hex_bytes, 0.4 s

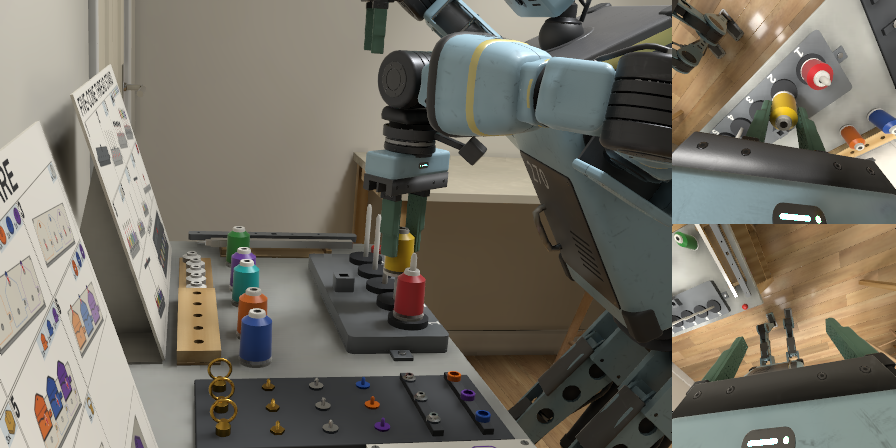R 69 47 1444, 0 100 0, -7 0 100, 110. L 102 278 987, 0 100 0, -70 0 -71, 34. Base. Camera 383, 2 25 97, 100 -7 0

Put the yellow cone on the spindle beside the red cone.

8008008008008008000007FD802975800800800C9F800800800
